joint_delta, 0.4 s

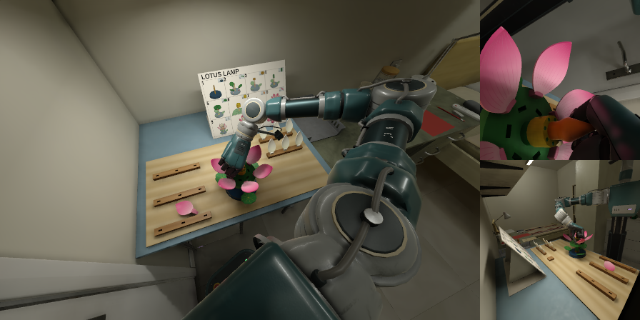R joints 84 80 -102 117 126 -62 -119, 370 -201 128, 30 28 -91, -67 74 1, 16, tips 15 26 124, 15 69 125, 6 44 71, -10 41 63, -22 40 58. Torso joints 733. Base. Head -37 55. Camera 109 -49 624, 45 -34 -82, -61 -79 0

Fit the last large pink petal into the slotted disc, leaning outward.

R519522522520508469521499t500500500i500499500m500500503r500500501l501499501 B500500500 E501500
